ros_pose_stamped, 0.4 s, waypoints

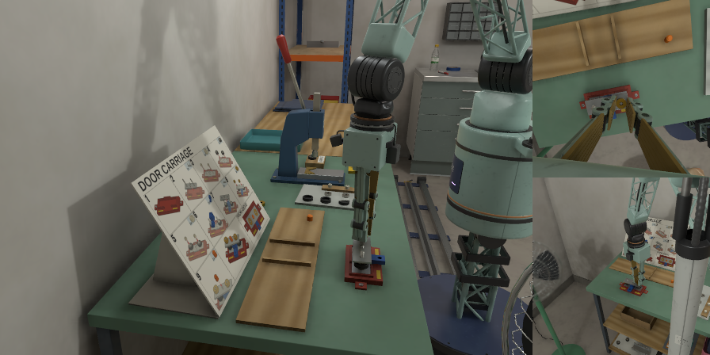R 461 579 879, 0 0 -100, -33 -94 0, 25. Base. Camera 505 1465 1338, 19 -91 -36, -98 -20 -1
pose: {position: {x: 0.4606, y: 0.5787, z: 0.8788}, orientation: {x: 0.986, y: -0.166, z: 0.001, w: 0.001}}
gripper: {position: 0.0247}
base: {forward: 0.0000, left: 0.0000, turn_left: 0.000}

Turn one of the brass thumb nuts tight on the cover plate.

pose: {position: {x: 0.4603, y: 0.5795, z: 0.8788}, orientation: {x: 0.877, y: -0.481, z: 0.000, w: 0.001}}
gripper: {position: 0.0157}
base: {forward: 0.0000, left: 0.0001, turn_left: 0.000}
